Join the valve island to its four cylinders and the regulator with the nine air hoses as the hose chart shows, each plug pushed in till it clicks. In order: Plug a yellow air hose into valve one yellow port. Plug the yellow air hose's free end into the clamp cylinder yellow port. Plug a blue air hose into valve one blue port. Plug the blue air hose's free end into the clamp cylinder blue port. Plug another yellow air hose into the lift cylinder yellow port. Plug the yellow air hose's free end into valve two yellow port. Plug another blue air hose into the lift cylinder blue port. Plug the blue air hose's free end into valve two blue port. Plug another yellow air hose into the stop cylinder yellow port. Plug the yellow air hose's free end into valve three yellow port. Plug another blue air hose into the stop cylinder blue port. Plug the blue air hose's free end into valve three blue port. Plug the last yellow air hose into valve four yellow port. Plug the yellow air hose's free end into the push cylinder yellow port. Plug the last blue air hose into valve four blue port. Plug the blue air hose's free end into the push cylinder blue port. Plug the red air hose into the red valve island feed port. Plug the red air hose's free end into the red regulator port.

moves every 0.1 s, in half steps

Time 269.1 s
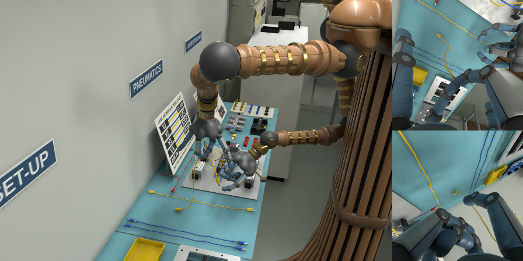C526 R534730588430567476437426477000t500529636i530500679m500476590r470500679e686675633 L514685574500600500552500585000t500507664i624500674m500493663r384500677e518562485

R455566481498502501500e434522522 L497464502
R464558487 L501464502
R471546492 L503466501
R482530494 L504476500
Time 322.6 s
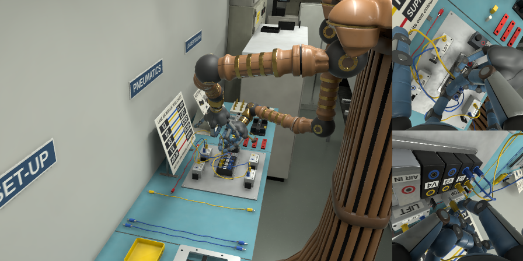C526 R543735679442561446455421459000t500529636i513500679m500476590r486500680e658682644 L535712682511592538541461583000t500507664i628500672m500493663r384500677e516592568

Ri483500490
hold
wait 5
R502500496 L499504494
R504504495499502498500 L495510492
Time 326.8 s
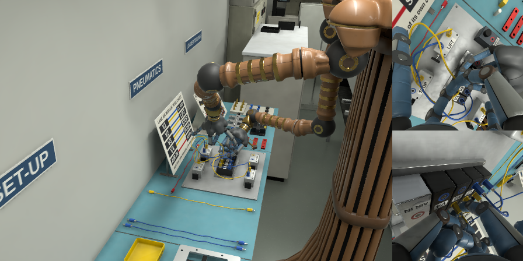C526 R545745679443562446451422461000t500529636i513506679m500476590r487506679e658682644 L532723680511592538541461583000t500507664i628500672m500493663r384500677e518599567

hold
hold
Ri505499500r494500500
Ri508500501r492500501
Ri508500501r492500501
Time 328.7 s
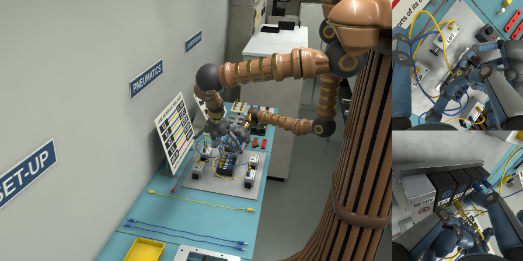C526 R548743682443563447451422461000t500529636i530500679m500476590r470500679e659681643 L536725675510592538529461587000t500507664i628500672m500493663r384500677e517599564

R530466526 L539514457497472488500
R527468525 L536514459497472488500
R523474521 L528510466496478490500e499514475
R518480514 L521508473499484494500e499510484
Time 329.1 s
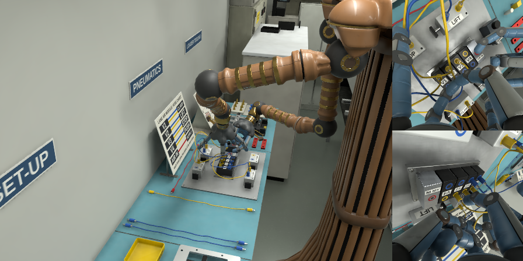C526 R554736687443563447451422461000t500529636i530500679m500476590r470500679e660681643 L543728667510592538508462592000t500507664i628500672m500493663r384500677e516603557

R511488507 L514504484500492496500e501508490
Le501504497
L502498496500500500500
hold
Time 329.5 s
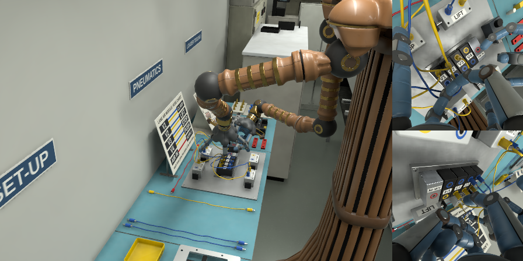C526 R555735689443562447451422461000t500529636i530500679m500476590r470500679e660681643 L544728665511592538503462592000t500507664i628500672m500493663r384500677e516604555

R501498497
hold
hold
Lt500494494m500509499
Lt500513503m500484510
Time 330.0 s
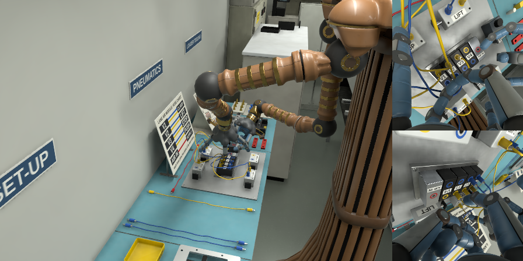C526 R555735688443562447451422461000t500529636i530500679m500476590r470500679e659681644 L544728665511592538504462592000t500509665i628500672m500494665r384500677e516604555

Lt500528515m500485509
Lt500534519m500486507
Lt500537515m500487505
Lt500540508m500487504
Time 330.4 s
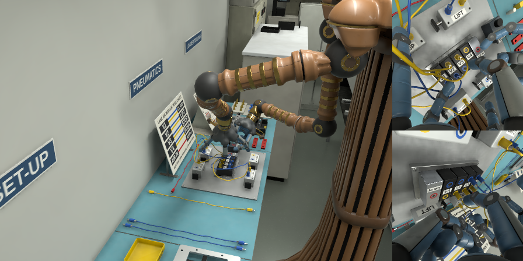C526 R555735688443562447451422461000t500529636i530500679m500476590r470500679e659681644 L544728665511592538504462592056t500551684i628500672m500475674r384500677e516604555

Lt500540503m500487503
Lt500538498m500487503
Lt500533493m500487502
Lt500531490m500487502
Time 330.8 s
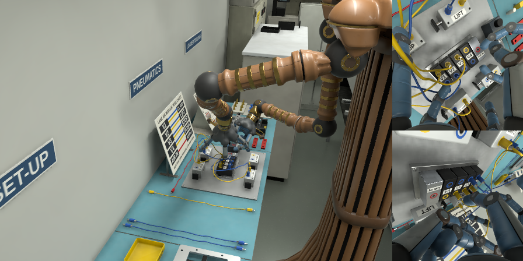C526 R555735688443562447451422461000t500529636i530500679m500476590r470500679e659681643 L544728665511592538504462592122t500601682i628500672m500460678r384500677e516604555

Lt500522492m500487501
Lt500513495m500487501
Lt500508497
hold
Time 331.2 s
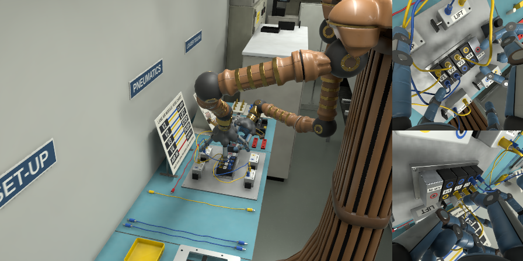C526 R555735688443562447451422461000t500529636i530500679m500476590r470500679e659681643 L544728665511592538504462592154t500621674i628500672m500448679r384500677e516604555

hold
Lt500499500
Lt500498501
Lt500496501
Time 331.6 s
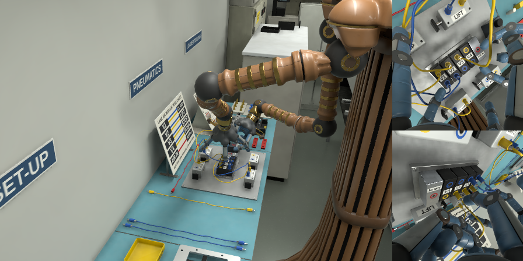C526 R555735688443562447451422461000t500529636i530500679m500476590r470500679e659681643 L544728665511592538504462592154t500620675i628500672m500447679r384500677e516604555

Lt500495501
Lt500497501
hold
Ri508500499r492500499
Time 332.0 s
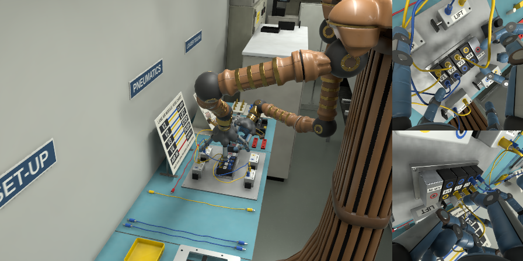C526 R555735688443562447451422461000t500529636i530500679m500476590r470500679e659681643 L544728665511592538504462592150t500616676i628500672m500447679r384500677e516604555

Ri518500504r483500504
Ri519500505r481500505
Ri519500504r481500504
Ri520500503r480500503
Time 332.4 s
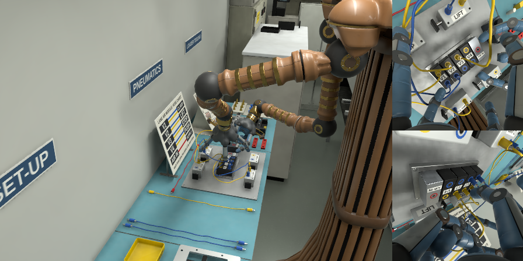C526 R555735688443562447451422461000t500529636i553500684m500476590r448500683e659681643 L544728665511592538504462592150t500616676i628500672m500447679r384500677e516604555

Ri520500502r480500502
Ri520500501r480500501
Ri520500499r480500499
Ri519500498r480500498
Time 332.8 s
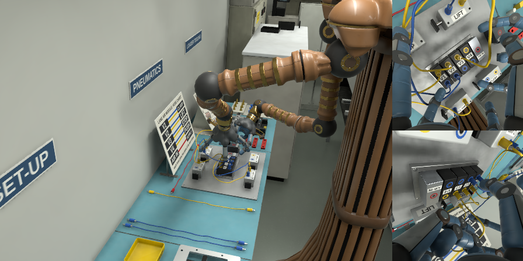C526 R555735688443562447451422461000t500529636i578500685m500476590r422500684e659681643 L544728665511592538504462592150t500616676i628500672m500447679r384500677e516604555

Ri517500497r481500497
Ri516500496r483500496
Ri515500496r484500496
Ri511500496
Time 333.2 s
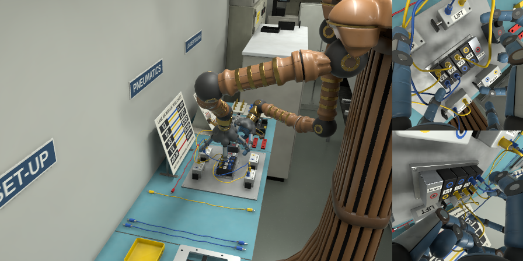C526 R555735688443562447451422461000t500529636i598500680m500476590r401500680e659681643 L544728665511592538504462592150t500616676i628500672m500447679r384500677e516604555

R510488505i506500498 L502482496
R527470521 L502452496
R540456534 L501424497
R548446543 L503408498
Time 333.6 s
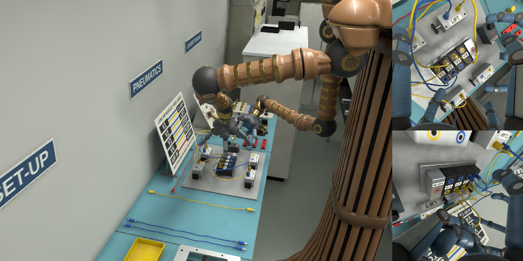C526 R561728694443563447451422461000t500529636i602500679m500476590r398500679e660681644 L544717665510592538504461592151t500616676i628500672m500445679r384500677e514598553

R552440546 L503402498
R552438546 L502400499e485428495
R543430539 L502404499
R531418528 L501416497
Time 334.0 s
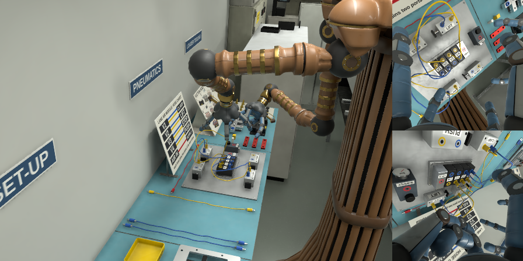C526 R572714704442563447451422461000t500529636i602500679m500476590r398500679e658681646 L544696665510592538504461592151t500616676i628500672m500445679r384500677e511583551

R521428515 L502440496
R509452504 L502472496
R502470499
R499474498e500500514
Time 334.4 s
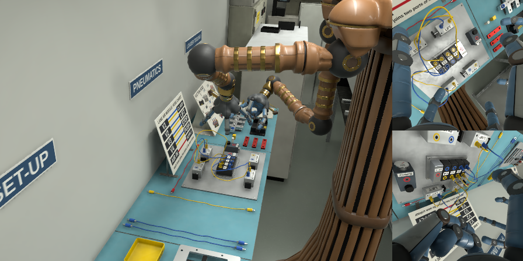C526 R573704705443563447451422461000t500529636i602500679m500476591r398500679e656681649 L544690665511592538504462592151t500616676i628500672m500445679r384500677e510578549

R501476497e507500515
R501474497e509500515
R503476498e507500515
R502476496e506500513
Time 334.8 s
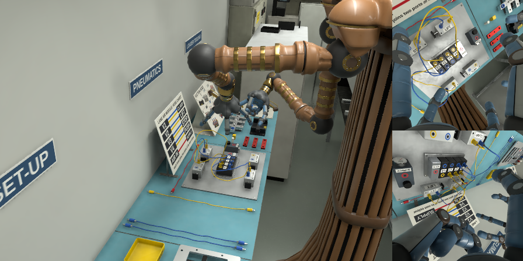C526 R573699705443563447451422461000t500529636i602500679m500476591r398500679e658681652 L544690665511592538504462592151t500616676i628500672m500445679r384500677e510578549

R501474497e507500515
R501472497e508498516
R501472497e505498516
R501472497e505498516
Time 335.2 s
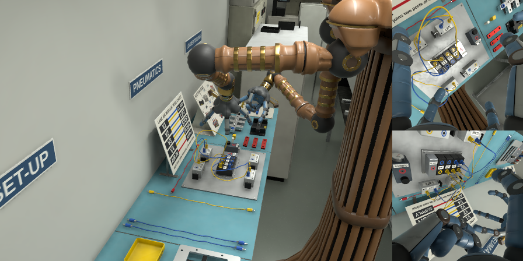C526 R573694705443563447451422461000t500529636i602500679m500476591r398500679e661681655 L544690665511592538504462592151t500616676i628500672m500445679r384500677e510578549

R502470496e505500516
R502476496e503500512
hold
hold
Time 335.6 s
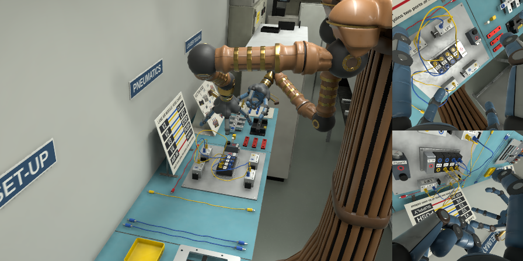C526 R573690705443563447451422461000t500529636i602500679m500476591r398500679e662681657 L544690665511592538504462592151t500616676i628500672m500445679r384500677e510579549

hold
Ri484500503r514500502
Ri480500504r520500504
Ri480500503r520500503
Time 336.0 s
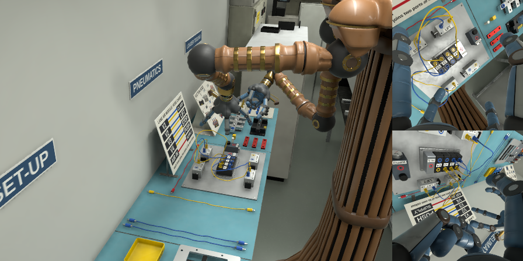C526 R573690705443562447451422461000t500529636i586500682m500476591r412500682e662681657 L544690665511592538504462592151t500616676i628500672m500445679r384500677e510579549

Ri480500501r520500501
Ri480500500r520500500
Ri480500499r520500499
Ri483500499r517500499
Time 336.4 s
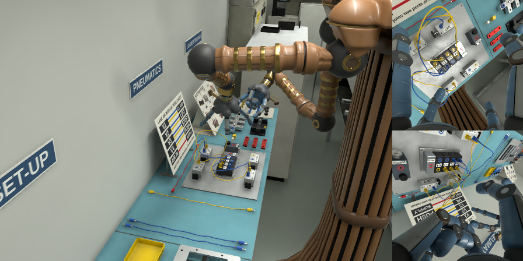C526 R573690705443562447451422461000t500529636i562500682m500476590r437500682e662681657 L544690665511592538504462592151t500616676i628500672m500445679r384500677e510579549

Ri485500499r515500499
Ri486500500r513500500
Ri487500499r513500499
Ri487500499r513500499
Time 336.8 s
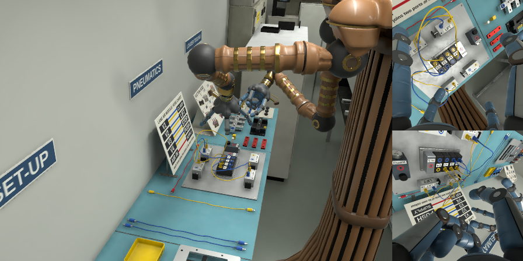C526 R573690705443562447451422461000t500529636i545500681m500476590r454500681e662681657 L544690665511592538504462592151t500616676i628500672m500445679r384500677e510579549

Ri486500498r513500499
Ri487500497r513500498 L500498493t500488503i518500486m500503500r470500481
Ri491500498r510500498 L498500471497500502500t500483503m500508500
L494504445495502503500t500481502m500512496
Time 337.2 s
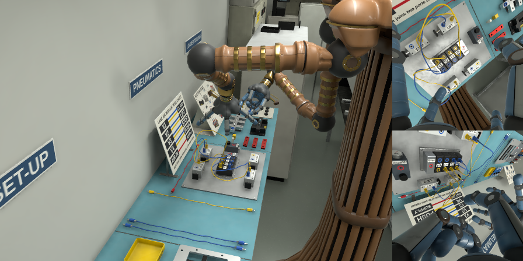C526 R573690705443562447451422461000t500529636i531500679m500476590r468500679e662681657 L544691661510593536504463593132t500602679i643500660m500450679r357500661e510578548

Rr503500499 L490506419494504501500t500487500m500512492
L487508402492506503500t500490500m500511489
L487510395490506504500t500489500m500512489e495472439
L487510392490506504500t500486500m500511492e498470440
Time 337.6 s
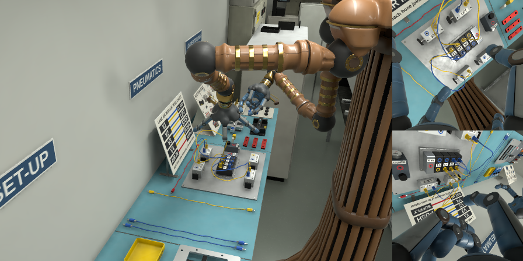C526 R573690705443562447451422461000t500529636i530500679m500476590r470500679e663681657 L540693640509595531509469594100t500586679i646500658m500467665r354500658e508573535

L487510392489506502500t500484500m500510496e500470439
R501498494 L486510394488506503500t500485500m500509499
R499498472e549496507 L486510394489506505500t500488500m500512500
R495500447503502501500e600484513 L486510391490506504500t500488500m500507500
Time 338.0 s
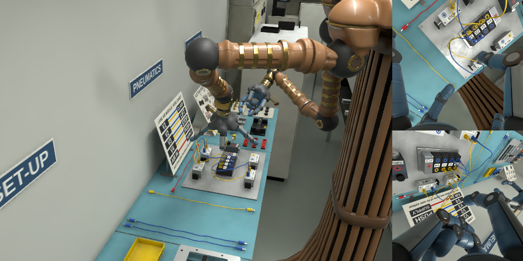C526 R572690702443563447450422461000t500529636i530500679m500476590r470500679e667680658 L537695617507597524514476596068t500567679i646500658m500479664r354500658e509567521

R494500422503504501500e614478505 L488510390489506502500t500488500m500506499
R493498405501506502500e609472501 L486508391488506503500t500488500m500504499
R491500395500506500500e597470496 L485510392489506505500t500487500
R487500392500506500500e578472489 L485512392490506504500t500487498e520502419
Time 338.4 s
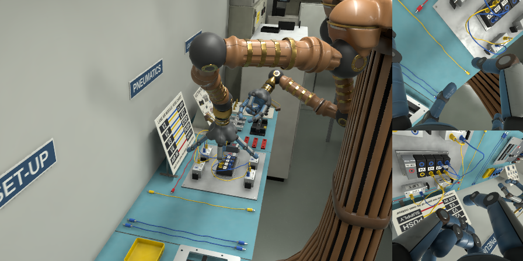C526 R570691681442564450448423461000t500529636i530500679m500476590r470500679e690675658 L533698593505599516519483597047t500550679i646500658m500484663r354500658e511561507

R487500392 L486512394489504502500t500487492e525514411
R488500390501504502500 L486512394488504503500t500488488e530520408
R489500391501506502500 L486510394489506505500t500491488e533508416
R490500393501506502500 L487512392490506504500t500488492e541514414
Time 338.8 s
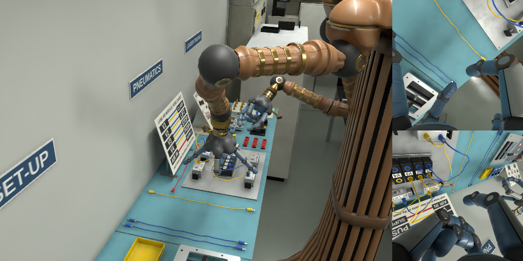C526 R566691658440565453447424463000t500529636i530500679m500476590r470500679e703669655 L529700570504600509524490597031t500535665i646500658m500484663r354500658e518564486

R490500393501504502500 L487514395489506505500t500489496e541512418
R490502393500504500500 L487522400489506505500t500490498e545526420
R488500394500506500500 L489542410490504504500t500493499e550556424
R488502394 L492568423492504503500t500495500e545574439
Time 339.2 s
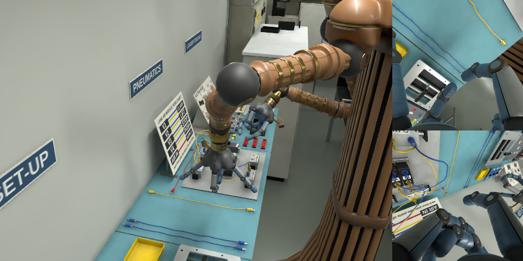C526 R563691635438565456446424464000t500529636i530500679m500476590r470500679e708666653 L526708548502600502528497596019t500522663i646500658m500484663r354500658e528571467

R488500394501504502500 L493586448495502503500t500495500e525574473
R488500397502506499500 L498598473497500502500t500495500e509576499
R488498397 L502602492497500502500t500500499m500501500e502582515
R488500397500504500500 L503604501t500498498i499500501m500506497r501500501e506590517
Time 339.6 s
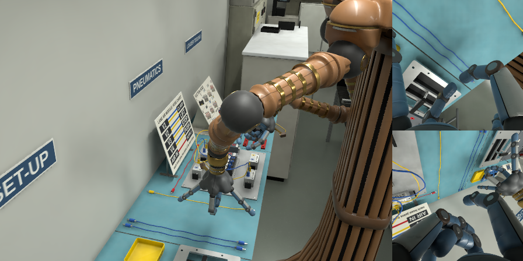C526 R560692612437566459444425465000t500529636i530500679m500476590r470500679e706668650 L525730542501600500529500596014t500519662i646500658m500485663r354500658e532588465

R489500396501504502500 L502598503t500498500i500499500m499500500r500500499e532608499
R491500398501504502500 L504590502t500497499i499500501m500503497r501500501e558620483
R494500403500504500500 L504572500t500494497i496500504m500508494r504500503e547594492
R493500413500504500500 L504554500t500500501i501500499m500498501r496500496e522554505
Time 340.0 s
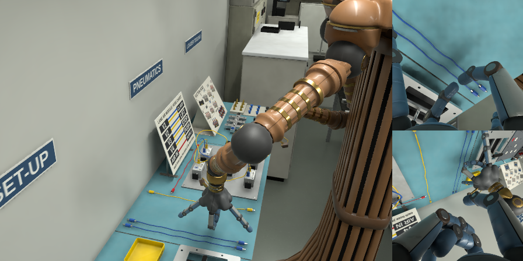C526 R557692590436567462443425466000t500529636i530500679m500476590r470500679e700671646 L525748542501600500529500596003t500513660i643500660m500491658r358500661e540610464

R493500432 L502528503i502500498m500495504r497500497e507524507
R494500449500502500500
R500500474 Lr499500499
L503498501
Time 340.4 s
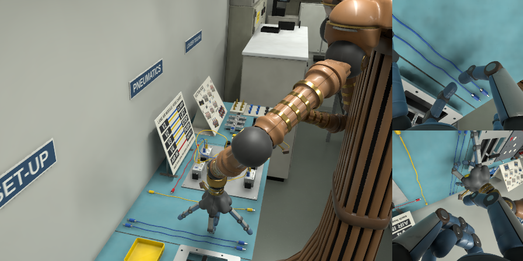C526 R555692581435567463442426467000t500529636i530500679m500476590r470500679e694673643 L525751543500600500529500596012t500516663i646500657m500485663r354500658e541613465

R504498500
hold
hold
hold
R503500505 L500498504
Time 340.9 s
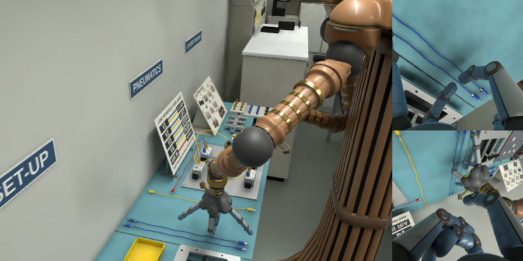C526 R555692580436567463442426467000t500529636i530500679m500476590r470500679e694673644 L525751542500600500529500596012t500516663i646500657m500485663r354500657e541613465

R504502507 L501498506
hold
hold
hold
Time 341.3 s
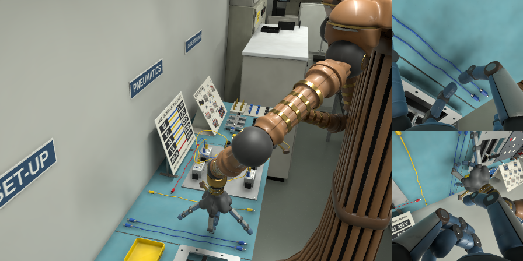C526 R555693581436567463442426467000t500529636i530500679m500476590r470500679e695673644 L525751543500600500529500596012t500516663i646500657m500485663r354500657e541613465

L501514502500502500500e515524498
L501532502e531548497
L501540502500502500500e524544504
L499538503e510530513
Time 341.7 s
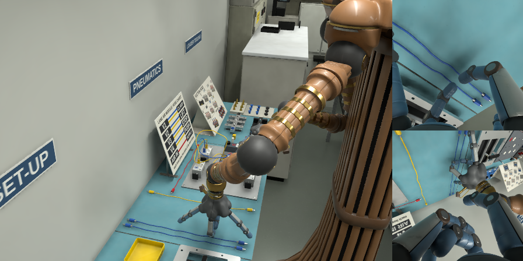C526 R555693581436567463442426467000t500529636i530500679m500476590r470500679e695673644 L525757543501600500530500595012t500516663i646500657m500485663r354500657e545620466

L499532503501504502500e504522514
L501526502
L503524501
L504522502
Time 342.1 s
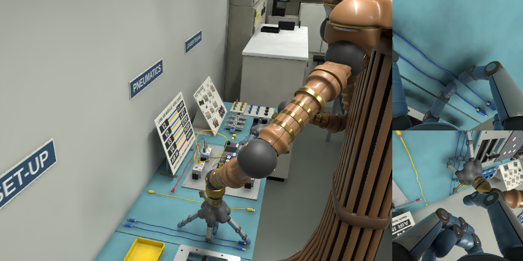C526 R555693581436567463442426467000t500529636i530500679m500476590r470500679e695673644 L524764543500600500531499595012t500516663i646500657m500485663r354500657e546624468

L503512501498500501500
hold
Lt500500501
Lm500499501
Lt500498501m500502501
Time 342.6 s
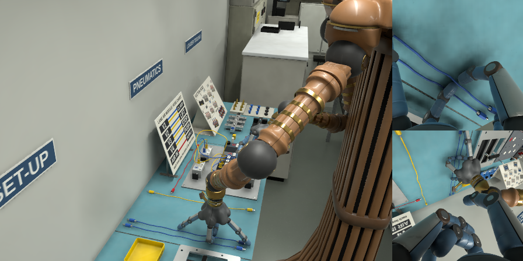C526 R555693581436567463442426467000t500529636i530500679m500476590r470500679e695673644 L524765543500600500531500595011t500515662i646500657m500485662r354500657e546625469

Lt500496501m500504501
Lt500496501m500504501
Lt500495500m500505500
Lt500495500m500505500
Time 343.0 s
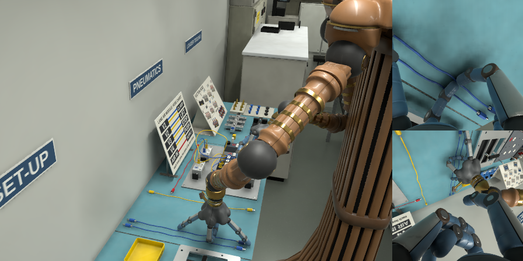C526 R555693581436567463442426467000t500529636i530500679m500476590r470500679e695673644 L524765543500600500531500595001t500510662i646500657m500490663r354500657e546625469

Lt500496500m500505500
Lt500498500m500503501
Lt500492494i497500503m500512491r503500503
Lt500484486i493500506m500523479r507500506
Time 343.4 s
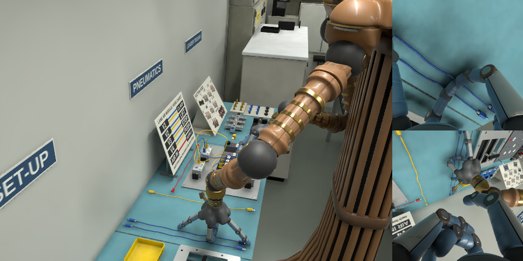C526 R555693581436567463442426467000t500529636i530500679m500476590r470500679e695673644 L524765543500600500531500595000t500508663i646500658m500492663r354500657e546625469

Lt500479480i493500506m500530469
Lt500481482i492500506m500528471r508500506
Li492500506r508500506
Li492500506r508500506
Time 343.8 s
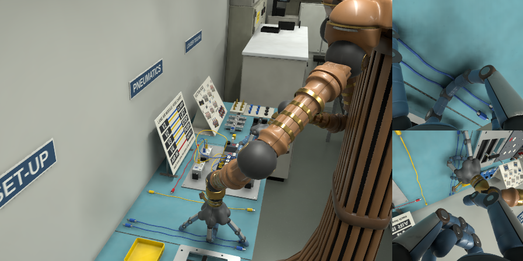C526 R555693581436567463442426467000t500529636i530500679m500476590r470500679e695673644 L524765543500600500531500595000t500506662i639500664m500493662r361500663e546625469

Li492500506r508500506
Li492500506
L503498501r508500506
L503480501i492500506
L501460502i492500506r508500505
